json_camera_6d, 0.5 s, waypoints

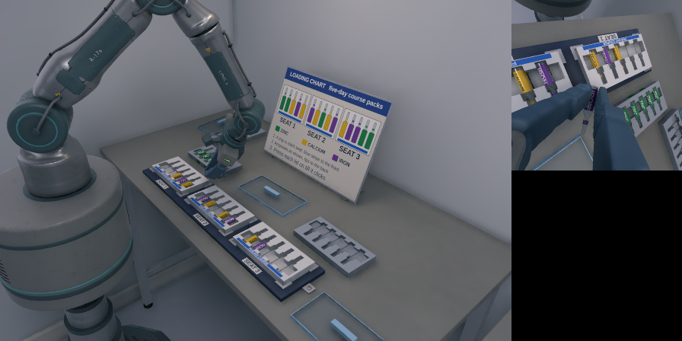R -137 1 1248, -49 59 65, 2 -73 68, 10. Base. Camera 718, -1 -86 -52
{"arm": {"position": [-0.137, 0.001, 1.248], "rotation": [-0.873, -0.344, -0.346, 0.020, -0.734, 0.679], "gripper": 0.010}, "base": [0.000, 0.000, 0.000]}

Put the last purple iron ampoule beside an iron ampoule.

{"arm": {"position": [-0.051, 0.101, 1.084], "rotation": [-0.763, -0.185, -0.619, -0.360, -0.674, 0.645], "gripper": 0.007}, "base": [0.000, 0.000, 0.000]}
